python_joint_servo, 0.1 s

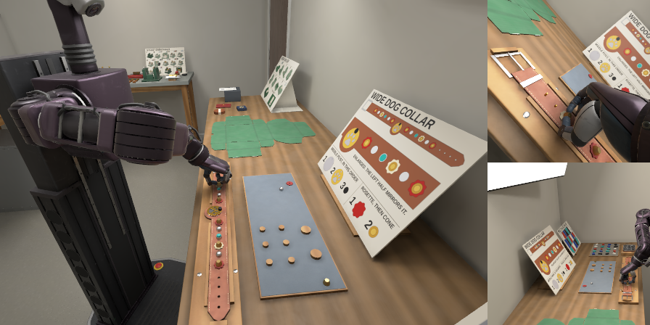R joints 95 16 -117 131 37 -70 100, 368 64 904, 0 0 -100, 86 52 0, 3, tips 15 27 91, 15 49 92, 6 37 58, -9 35 52, -18 33 47. Torso joints 664. Camera 642 -545 1339, -26 84 -48, 96 28 -4
arm.servo_j([1.656, 0.277, -2.044, 2.286, 0.639, -1.217, 1.752])
arm.gripper.move(0.003)
arm.move_thumb(0.015, 0.027, 0.091)
arm.move_index(0.015, 0.049, 0.092)
arm.move_middle(0.006, 0.037, 0.058)
arm.move_ring(-0.009, 0.035, 0.052)
arm.move_little(-0.018, 0.033, 0.047)
torso.move(0.664)

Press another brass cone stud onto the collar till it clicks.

arm.servo_j([1.648, 0.275, -2.047, 2.282, 0.630, -1.218, 1.754])
arm.gripper.move(0.000)
arm.move_thumb(0.015, 0.030, 0.089)
arm.move_index(0.016, 0.046, 0.091)
arm.move_ring(-0.009, 0.035, 0.051)
